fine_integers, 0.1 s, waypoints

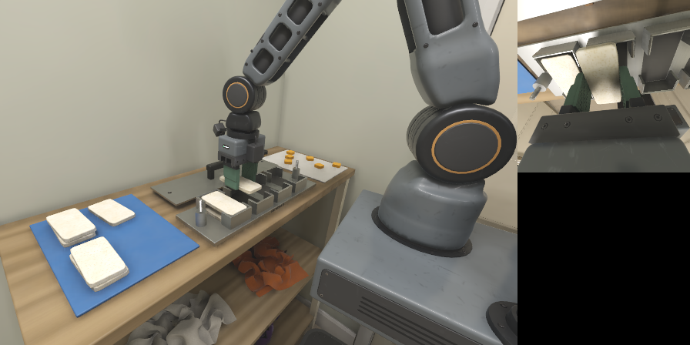R 416 74 932, 1 0 -100, -11 -99 0, 44. Base. Camera 110 482 1164, 49 -78 -38, -83 -56 7
41649,7405,93179,-31357,1743,-122,4390,0,0,0

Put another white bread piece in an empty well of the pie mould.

40393,5879,93188,-31401,1796,-66,4321,4,0,-10
